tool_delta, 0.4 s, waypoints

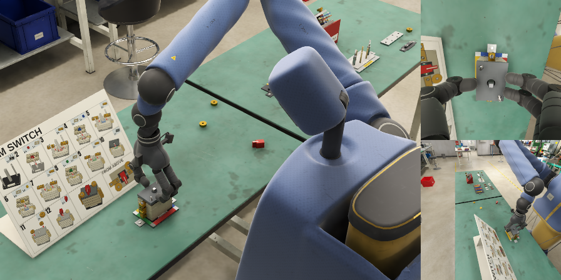R -158 1154 1242, 2 100 -2, 74 -2 -68, 47, tips 0 -35 160, 15 34 161, -15 34 161. Base. Camera 1236, 0 62 79, 100 0 0

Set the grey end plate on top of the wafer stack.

R499500504500500500498t500499500i500499500m500499500 B500500500
